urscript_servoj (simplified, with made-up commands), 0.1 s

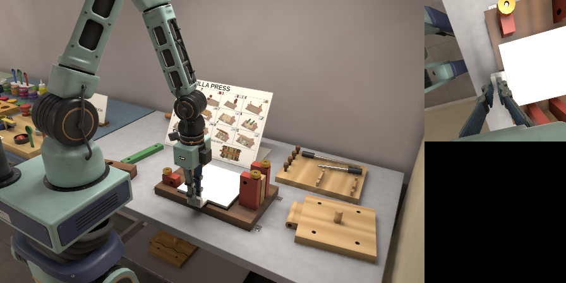R joints 9 26 -31 143 44 19 10, 263 -176 915, 1 -1 -100, 100 0 1, 11. Torso joints 431. Base. Camera -390 -637 1500, 76 47 -45, 52 -85 0
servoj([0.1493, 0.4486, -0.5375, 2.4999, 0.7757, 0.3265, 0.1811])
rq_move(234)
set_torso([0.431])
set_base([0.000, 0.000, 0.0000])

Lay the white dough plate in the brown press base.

servoj([0.1591, 0.4606, -0.5397, 2.5047, 0.8799, 0.3263, 0.0708])
rq_move(255)
set_base([0.000, 0.000, -0.0001])
